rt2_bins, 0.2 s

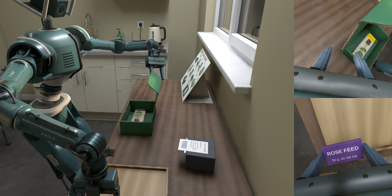R 420 -585 67, 1 -1 -100, 100 4 1, 89. L 530 188 198, 20 -60 -78, -84 -51 18, 54. Base. Camera 619 -1022 618, -12 90 -41, 99 12 -2

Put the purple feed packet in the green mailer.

0 128 140 154 128 127 116 61 128 128 128 128 128 128 130 128 128 128
